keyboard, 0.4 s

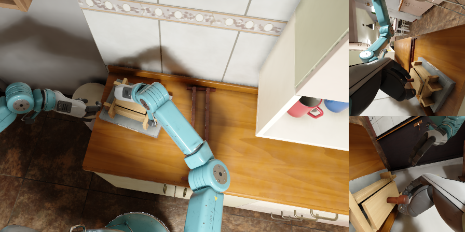R -145 883 433, 6 87 50, -99 -2 15, 25, tips 15 26 124, 21 66 125, 4 66 125. L -276 862 379, 30 79 54, -91 6 41, 30, tips 14 -24 124, 21 -69 126, 4 -69 125. Base. Camera 1044, 1 93 36, 100 -1 0

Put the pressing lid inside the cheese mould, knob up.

R> f29 w1 q1 j1 x15
